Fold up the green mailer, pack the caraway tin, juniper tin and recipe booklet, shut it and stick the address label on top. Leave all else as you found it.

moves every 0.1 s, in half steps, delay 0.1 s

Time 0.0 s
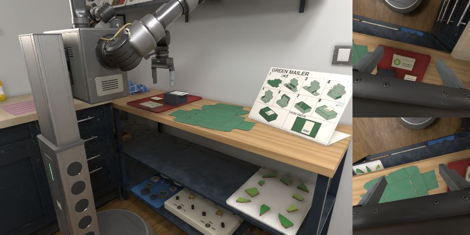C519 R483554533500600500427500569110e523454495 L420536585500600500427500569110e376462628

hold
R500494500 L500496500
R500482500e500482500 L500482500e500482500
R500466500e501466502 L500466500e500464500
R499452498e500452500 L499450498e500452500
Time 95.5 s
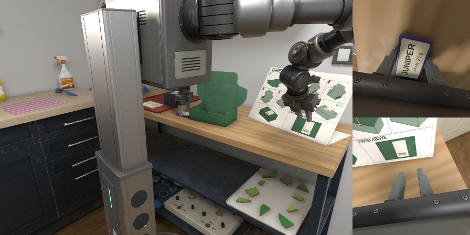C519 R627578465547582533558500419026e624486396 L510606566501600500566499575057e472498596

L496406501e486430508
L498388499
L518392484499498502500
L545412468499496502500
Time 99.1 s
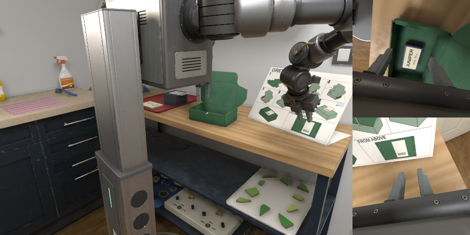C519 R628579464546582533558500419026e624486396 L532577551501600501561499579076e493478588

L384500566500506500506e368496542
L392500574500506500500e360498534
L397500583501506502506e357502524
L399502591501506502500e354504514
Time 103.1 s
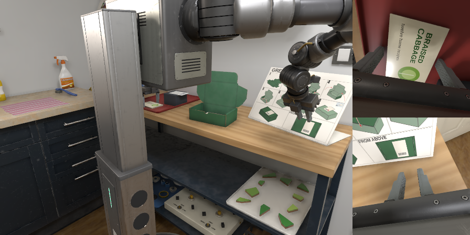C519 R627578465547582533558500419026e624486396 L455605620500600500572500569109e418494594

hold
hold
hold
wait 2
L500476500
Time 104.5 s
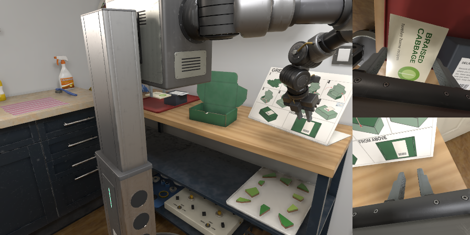C519 R628578465547582533558500419026e624486396 L472583601500600501570500571095e416487593

L586470401498496501500
L589480404500494500500
L594488407500494500500e626490518
L597494410498494501500e638492510
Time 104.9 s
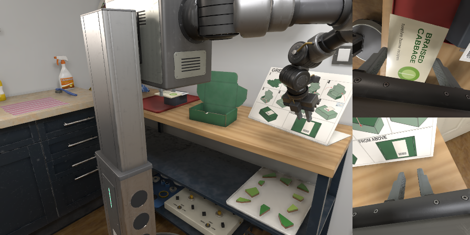C519 R627578465547582533558500419026e624486396 L489578582500600501567499574095e433485598

L598494412498494501500e642494501
L598496414499494498500e641494491
L601498417499494498500
L606500426501494498500
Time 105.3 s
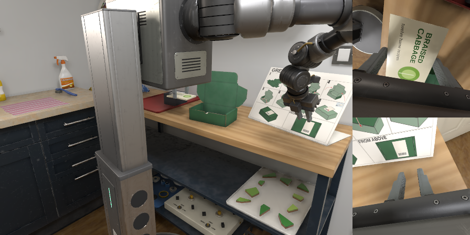C519 R628578465547582533558500419026e624486396 L508577564500600501564500577095e461484598

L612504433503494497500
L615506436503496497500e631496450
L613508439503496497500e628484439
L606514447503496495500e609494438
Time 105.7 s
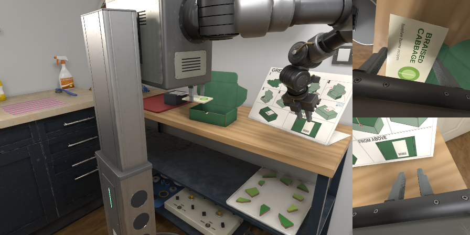C519 R628578465547582533558500419026e624486396 L530578551501600502561498579095e489484591

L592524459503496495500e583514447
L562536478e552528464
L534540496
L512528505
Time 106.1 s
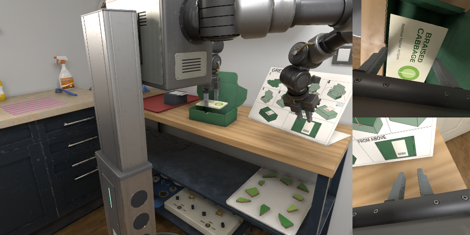C519 R628579464546582533558500419026e624486396 L546584544503600504559495580094e507486580

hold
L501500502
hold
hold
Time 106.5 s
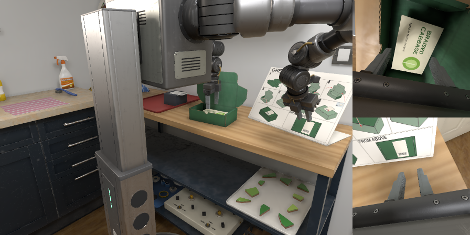C519 R627578465547582533558500419026e624486396 L547586544503600504559495580081e508488579

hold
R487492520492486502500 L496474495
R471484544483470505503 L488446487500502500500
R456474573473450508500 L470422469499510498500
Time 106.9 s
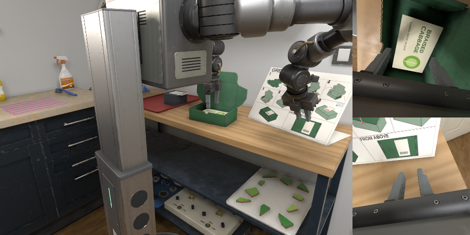C519 R626578467544584533563498422026e624485397 L547583544503600504560495580081e507487579

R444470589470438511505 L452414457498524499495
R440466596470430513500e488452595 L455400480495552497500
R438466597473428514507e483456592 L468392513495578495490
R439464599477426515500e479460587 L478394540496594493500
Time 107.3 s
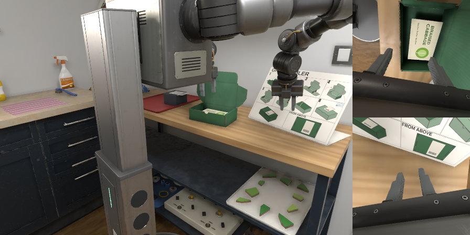C519 R616572484524592530590491456033e623477413 L540565539506600501577495564071e504475582

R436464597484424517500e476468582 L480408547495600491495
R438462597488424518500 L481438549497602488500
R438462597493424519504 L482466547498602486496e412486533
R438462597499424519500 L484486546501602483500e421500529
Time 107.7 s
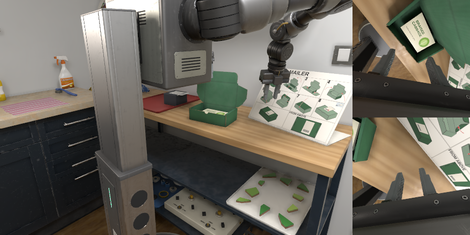C519 R603565503499597525600499507037e618470430 L536550547511599493599489501062e485464589

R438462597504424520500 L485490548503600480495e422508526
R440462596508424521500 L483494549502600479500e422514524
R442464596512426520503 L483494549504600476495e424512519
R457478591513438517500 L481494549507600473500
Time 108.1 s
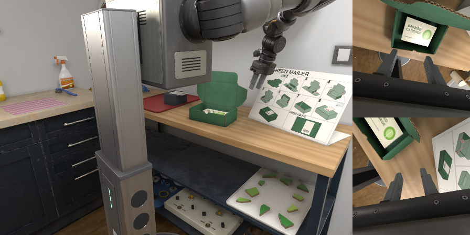C519 R591558522473594520582511556040e610468447 L533548557516597484576477439052e470465594

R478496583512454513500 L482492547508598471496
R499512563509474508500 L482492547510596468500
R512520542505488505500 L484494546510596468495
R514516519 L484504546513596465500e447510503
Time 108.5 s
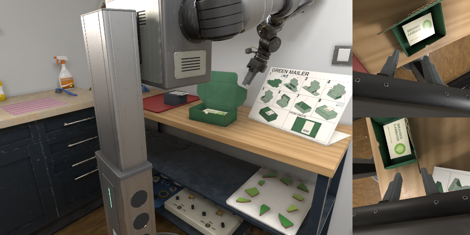C519 R587557538461590517562512578040e600471463 L529546567523594476516472405043e456467597

R508508506 L486518546513594465497
R502500499 L493538550513580467500
L502556551511562474500
L514556548508538483500
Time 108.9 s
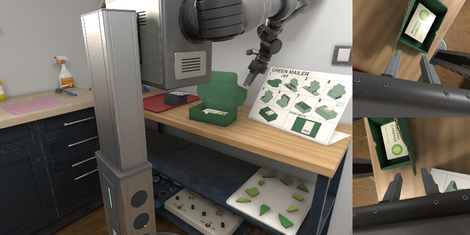C519 R589558539460590518561512578040e598474466 L527551576527591469455483412040e448471598

L519542538
L516520520501504498500
L508506506
hold
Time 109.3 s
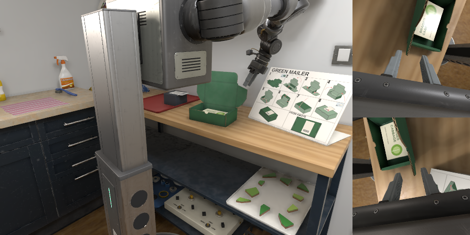C519 R589559539460590518561512578040e598474466 L530559583528590467444488418040e451475599

hold
hold
hold
hold
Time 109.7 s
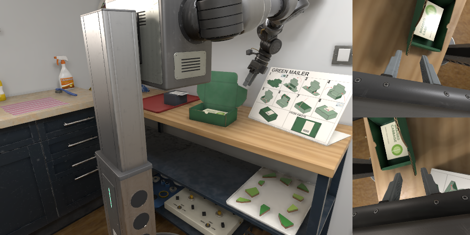C519 R589558539460590518561512578040e598474466 L530558583528590467444488418040e451475599

R502502499
hold
hold
hold
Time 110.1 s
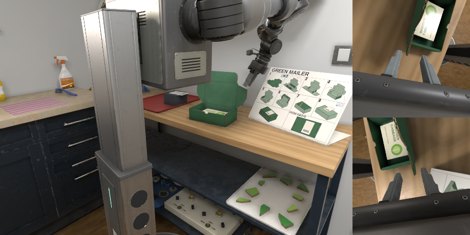C519 R589559539460590518561512578040e598474466 L530558583528590467444488418040e451475599

R492522509499500498496 L509522495500500500496
R486542516501500498486 L518544491502498499486
R480556518 L521556486
R483550513502500499464 L516550485501500498474
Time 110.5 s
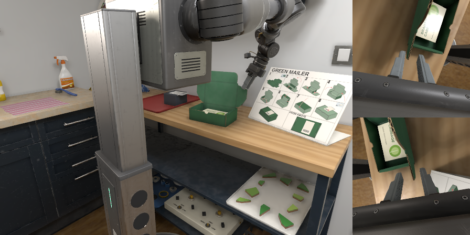C519 R587564541461590518562511578029e596477468 L532564582529590468445489418026e453477599

R485532506 L509532489
hold
R498500499
R498500501500502500500 L501500498500498500500
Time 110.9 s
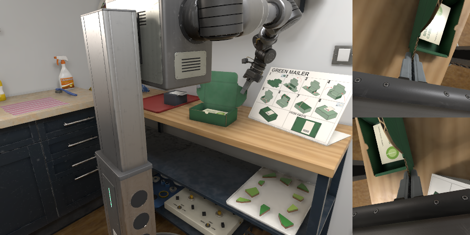C519 R585569542461590518562510578002e595481470 L533569580529590469444490418002e455481599

R498500499498514499500 L501500496501486502500
R495500495497528497500 L498500492501472504500
R490500493497544497500 L496500487503456503500
R487500491496554495500 L496500485504446505500e484498501
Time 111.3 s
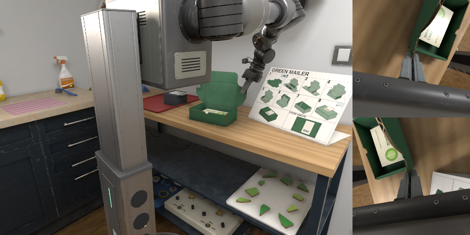C519 R585569542465591522571511570002e597481467 L533569579532591473455489411002e454482599

R483498492496564495500 L497500482504436505500
R481498493496568495500 L499500482504432507500
R480500495495570495500 L501500481504430507500
R480500497495570495500 L503500480502430508500
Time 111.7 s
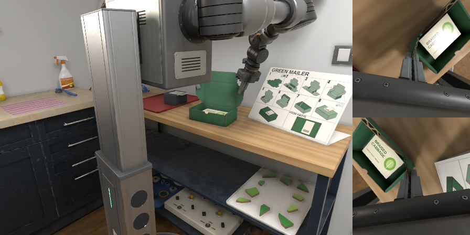C519 R582569540481593532594508533002e603481460 L532569576537593491497492400002e451482599

R479500498495570495500 L505500482502430508500
R479500500495570495500 L507500481504430507500e586476488
R480500502495570495500 L510500483504430507500
R481500505494568493500 L510500483504430507500
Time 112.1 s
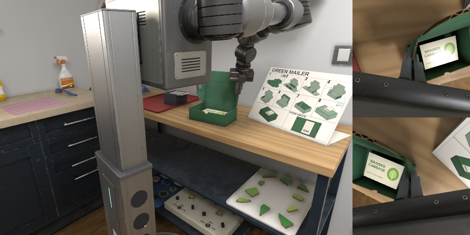C519 R578569540501594534599505484002e602482462 L533568572533594511544495410002e462479598

R483500507494566493500 L511502487502432508500
R484500509496562495500 L511502488504438505500
R486500508496554495500 L510502491504446505500e588474465
R490500507497544497534 L509502493502456506534e573470465
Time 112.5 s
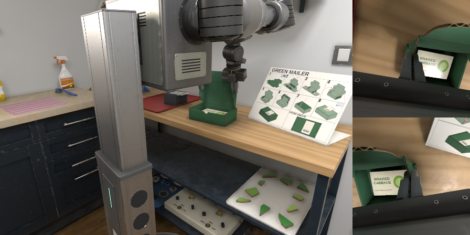C519 R575568541518595527582500443002e593483472 L535568570521594526579499438002e483475592

R495500504498524499500 L505502496501474504500e543476477
R496502501499510498500
hold
R498500501
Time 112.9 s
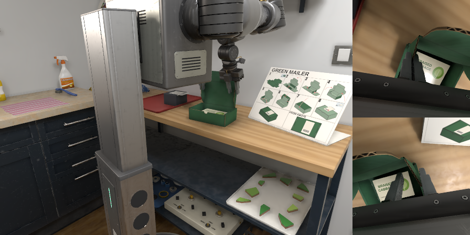C519 R574569542523595523573499431036e587483477 L536568569515594530587501451002e493471587

hold
hold
hold
hold
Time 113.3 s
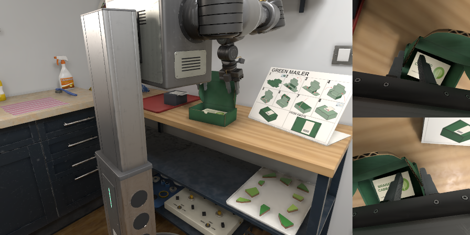C519 R574569542524594523573498431036e587483477 L536568569515595529587502451036e493471587

hold
R499496498500498500500 L499496498
R498480494501490502500 L495480495499510498500
R496462487501480502500 L490462493498520499500
R497444476501466504500 L479444491497534497500
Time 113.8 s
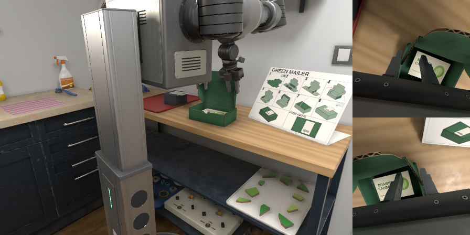C519 R574566541522595524576499435036e587483476 L536566569516595528585501448036e492470588

R502438470504454505495 L471436494496546495495
R518448470510436507500 L465448508497564488500
R534468472515422508491 L463468523498578484493e316524548
R545482475521414507500e591506381 L462484534500586477500e292550536
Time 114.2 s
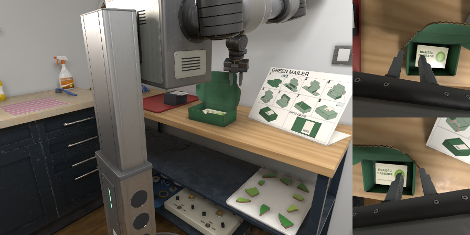C519 R576556536509594534594504465028e598475466 L530556569529594518562496421027e474465594

R546488479524412506497e577514384 L465488537503588474497
R544502485520410505500e551518417 L474500539503590480500
R545518496511408503500 L483516542501592489500
R548532507503406503500 L494530545499592496500
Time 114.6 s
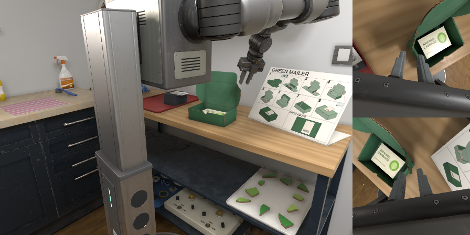C519 R583554532485589543598508517024e613477445 L524554575546589499513492401024e438475598

R546544516501410504497 L501544548497590497497
R533554520502422506500 L507554540496578495500
R517560516504440505500 L511560524496560493500
R499554511503466503500 L511556503499536496500
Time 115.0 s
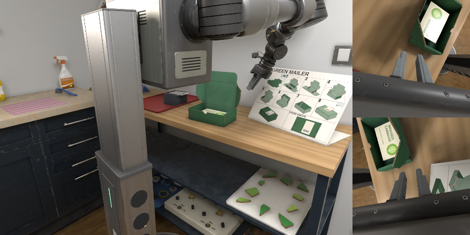C519 R592564535459587526567510573021e608480454 L524563584538587469451491414021e437480598

R489544505502486501500 L509544489
R490526501 L507524488
L502510493
hold
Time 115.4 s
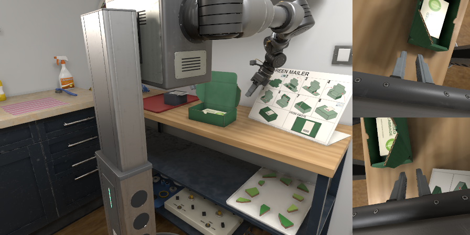C519 R591571536455586523559509580021e603486462 L526571583535586464441491420021e444484599

hold
hold
hold
L499498498
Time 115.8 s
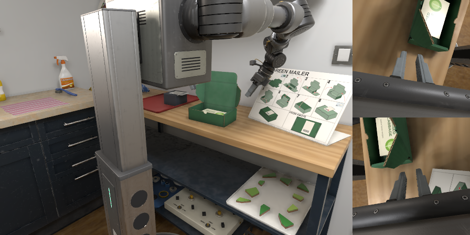C519 R591571536455586523559509580021e603486461 L526571583536586465441491419021e444484599

R499498498 L499498498
R499498498
hold
hold
R485500498501506504500 L521498488494506500500e529494500
